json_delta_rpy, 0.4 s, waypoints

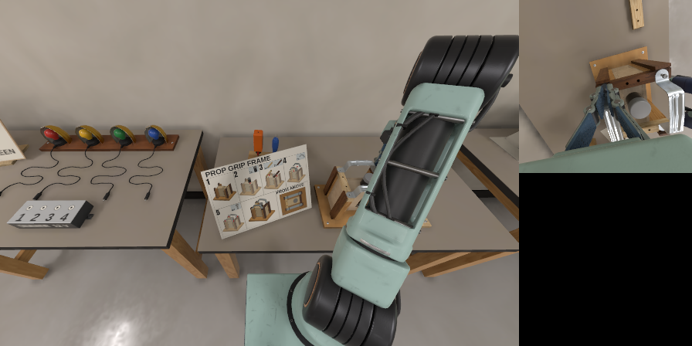R 494 -339 951, 0 -1 -100, -100 -1 0, 8. Base. Head 0 50. Camera -3 135 1501, 64 0 -77, 0 -100 0

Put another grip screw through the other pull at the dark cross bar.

{"arm": {"position": {"x": 0.0, "y": -0.1, "z": -4.1}, "rotation": {"roll": 0.4, "pitch": 0.1, "yaw": -0.1}, "grip": 0.00}, "base": {"forward": 0.4, "left": -0.3, "turn_left": 0.0}}
